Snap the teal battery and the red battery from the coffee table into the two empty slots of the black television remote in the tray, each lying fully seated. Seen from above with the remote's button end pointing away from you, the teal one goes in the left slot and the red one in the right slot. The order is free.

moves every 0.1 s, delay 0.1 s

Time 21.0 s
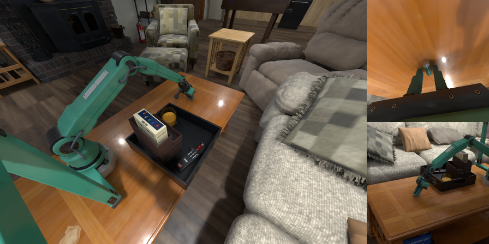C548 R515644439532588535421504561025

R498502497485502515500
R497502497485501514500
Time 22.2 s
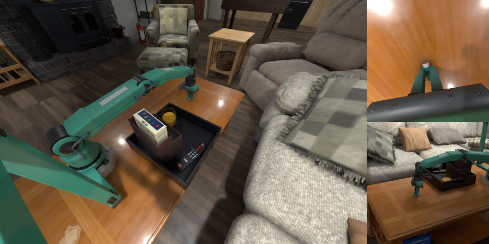C548 R514644437506600506423500564013

hold
hold
R500487500
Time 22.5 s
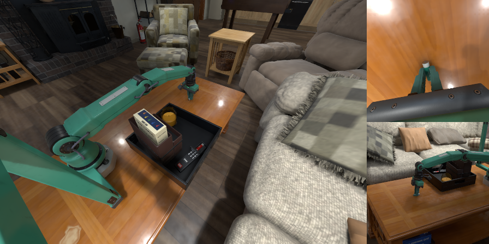C548 R514644437506600506423500564013

R501475499501500499500
R502468495504500497500
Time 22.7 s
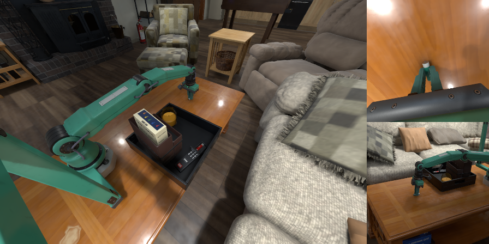C548 R514642437506600506423500564013

R503469491506500495500
R503471487507500493500
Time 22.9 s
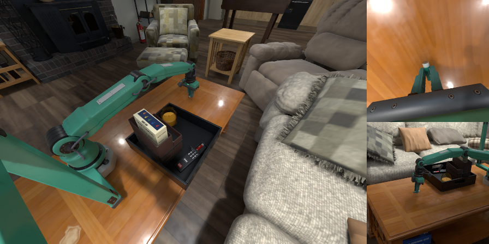C548 R514637436508599509423501564013

R504472486507500493500
R505473480508501491500
